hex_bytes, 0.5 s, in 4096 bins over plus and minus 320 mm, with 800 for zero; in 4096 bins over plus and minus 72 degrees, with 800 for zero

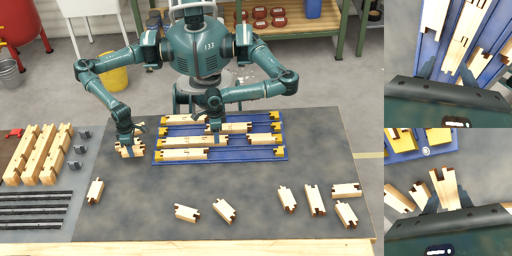R -411 1269 1260, 0 100 -1, 0 -1 -100, 43. L -48 1258 1296, -3 100 0, -6 0 100, 59. Base. Camera 1332, -8 68 73, 99 12 0

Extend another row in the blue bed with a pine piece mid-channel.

B22832766800807820B1569A51979587A8E23EB760800800800
